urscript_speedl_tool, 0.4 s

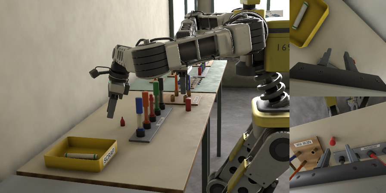R 148 366 1342, 0 100 0, -29 0 -96, 48. L -140 370 1108, -28 96 5, -11 -8 99, 41. Base. Camera 464, -1 28 96, 100 5 0

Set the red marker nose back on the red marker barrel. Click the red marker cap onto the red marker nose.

speedl(in_tool([0.028, -0.038, 0.022, 0.00, 0.00, 0.00]), a=5) # right
rq_move(144) # right
speedl(in_tool([-0.096, 0.194, 0.037, 0.22, -0.57, -0.30]), a=5) # left
rq_move(161) # left
set_base([0.000, 0.000, 0.000])
